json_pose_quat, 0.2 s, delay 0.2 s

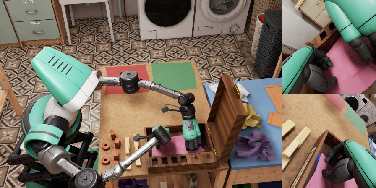R 592 -62 28, 3 1 -100, -22 98 0, 20, tips 15 29 124, 21 63 125, 4 64 125, -13 59 122, -28 60 109. L 735 -42 26, 11 3 -99, -22 97 1, 27, tips 15 -26 124, 21 -67 126, 4 -67 125, -13 -68 122, -27 -69 110. Base. Camera 710 -892 1171, -15 70 -70, 98 18 -4
{"right": {"position": [0.592, -0.062, 0.028], "rotation": [0.016, -0.109, 0.994, 0.003], "gripper": 0.020, "thumb": [0.015, 0.029, 0.124], "index": [0.021, 0.063, 0.125], "middle": [0.004, 0.064, 0.125], "ring": [-0.013, 0.059, 0.122], "little": [-0.028, 0.060, 0.109]}, "left": {"position": [0.735, -0.042, 0.026], "rotation": [0.054, -0.112, 0.992, 0.010], "gripper": 0.027, "thumb": [0.015, -0.026, 0.124], "index": [0.021, -0.067, 0.126], "middle": [0.004, -0.067, 0.125], "ring": [-0.013, -0.068, 0.122], "little": [-0.027, -0.069, 0.110]}, "base": [0.000, 0.000, 0.000]}

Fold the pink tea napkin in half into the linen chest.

{"right": {"gripper": 0.018, "middle": [0.004, 0.063, 0.125], "ring": [-0.013, 0.057, 0.122]}, "left": {"position": [0.736, -0.032, 0.026], "gripper": 0.026, "thumb": [0.015, -0.025, 0.124], "index": [0.021, -0.068, 0.125], "little": [-0.027, -0.070, 0.110]}}
